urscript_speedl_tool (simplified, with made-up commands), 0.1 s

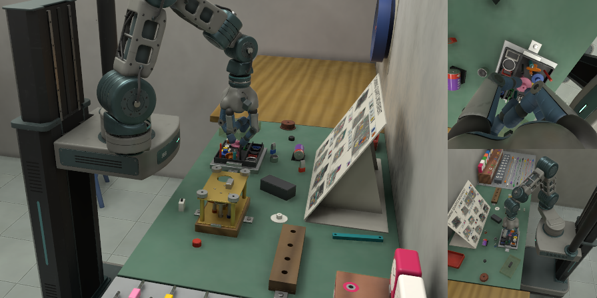R 52 548 1323, 1 100 0, -82 1 58, 14, tips 0 -14 156, -23 0 98, 0 19 157, -21 0 124. Base. Camera 617, 1 40 92, 100 -2 0

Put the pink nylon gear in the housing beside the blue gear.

speedl(in_tool([0.000, 0.000, 0.000, 0.00, 0.00, 0.00]), a=5)
rq_move(239)
set_thumb([0.000, 0.000, 0.000])
set_index([0.000, 0.000, 0.000])
set_middle([0.000, 0.000, 0.000])
set_ring([0.000, 0.000, 0.000])
set_base([0.000, 0.000, 0.00])
